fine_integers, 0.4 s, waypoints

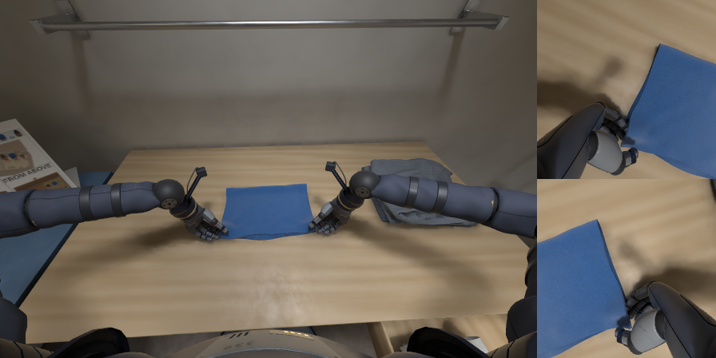R 409 -152 836, -35 69 -64, 45 -47 -76, 20, tips 15 29 124, 21 64 125, 4 65 125, -13 65 122, -27 67 109. L 390 150 836, -27 -72 -64, -39 -52 76, 20, tips 15 -29 124, 21 -64 125, 4 -64 125, -13 -65 122, -27 -67 109. Base. Head 0 49. Camera 128 0 1388, 66 0 -75, 0 -100 0
40855,-15188,83554,-21409,-7350,1470,2045,1511,2898,12397,2106,6424,12529,396,6462,12488,-1270,6460,12182,-2748,6728,10950,38991,15017,83580,21834,-6049,-869,1992,1546,-2916,12408,2089,-6426,12540,415,-6390,12540,-1255,-6524,12166,-2744,-6669,10897,0,0,0,-13,8516

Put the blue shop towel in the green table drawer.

40649,-19186,85387,-21410,-7353,1470,2034,1508,2911,12396,2128,6477,12529,394,6474,12492,-1265,6419,12195,-2747,6734,10948,38622,19030,85343,21825,-6051,-865,2035,1527,-2849,12420,2101,-6457,12540,411,-6457,12560,-1259,-6530,12164,-2737,-6677,10895,-1,0,5,-20,8518
